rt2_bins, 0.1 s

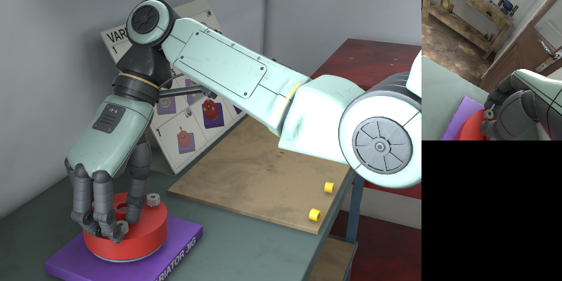R 614 23 891, 0 0 -100, 9 100 0, 22, tips 20 35 149, 31 76 150, 7 74 149, -14 50 71. Camera 237 451 1278, 44 -79 -43, -88 -48 0

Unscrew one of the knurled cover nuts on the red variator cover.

0 127 129 128 128 128 97 210 128 128 128 128 128 128 128 128 128 128 128 128
